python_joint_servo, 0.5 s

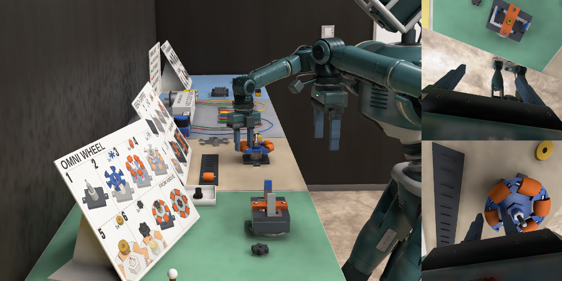R joints 93 70 -105 104 88 -77 101, 430 -368 908, 1 0 -100, -92 -38 0, 38. L joints 115 67 -93 126 -71 100 -119, 339 259 1088, 0 0 -100, 0 -100 0, 110. Torso joints 405. Base. Camera 778 1640 1454, -11 -96 -25, -99 12 -2
right.servo_j([1.622, 1.222, -1.839, 1.811, 1.530, -1.349, 1.769])
right.gripper.move(0.038)
left.servo_j([1.999, 1.169, -1.625, 2.201, -1.232, 1.744, -2.083])
left.gripper.move(0.110)
torso.move(0.405)
base.move(0.000, 0.000, 0.000)

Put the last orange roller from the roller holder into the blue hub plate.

right.servo_j([1.701, 1.122, -1.741, 1.777, 1.610, -1.500, 1.664])
right.gripper.move(0.046)
left.servo_j([1.998, 1.168, -1.625, 2.198, -1.233, 1.744, -2.085])
